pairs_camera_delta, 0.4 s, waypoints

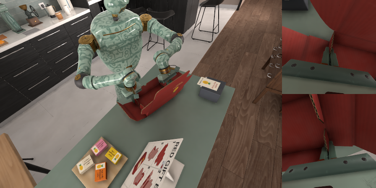R -44 39 819, 11 63 77, -79 52 -31, 2. L 198 -37 827, 39 82 43, -78 54 -32, 2. Base. Camera 674, -12 -64 -76

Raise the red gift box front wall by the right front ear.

R: position x=+4 y=+4 z=-1 rotation rx=+6.3 ry=-4.0 rz=+2.3 grip=+1 | L: position x=-2 y=+0 z=+7 rotation rx=-5.9 ry=+4.2 rz=-2.0 grip=+1
